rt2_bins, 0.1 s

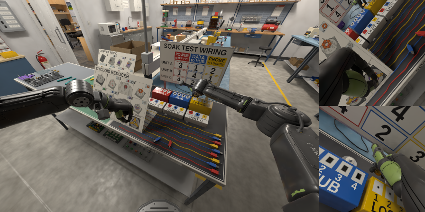R 690 -227 945, 17 3 -98, 88 -45 14, 0, tips 56 104 74, 22 88 126, 4 115 125, -13 89 121, -40 123 85. L 433 150 1018, 1 0 -100, -69 73 -1, 0, tips 14 -42 123, 17 -54 125, 6 -44 68, -10 -41 61, -22 -40 55. Base. Head 0 41. Camera 108 1 1395, 75 0 -66, 0 -100 0

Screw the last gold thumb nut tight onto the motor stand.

0 125 129 135 128 128 128 255 128 128 128 128 128 128 128 128 128 128 128 128 128 128 128 128 128 128 128 128 128 255 128 128 128 128 128 128 128 128 128 128 128 128 128 128 128 128 128 128 128 128
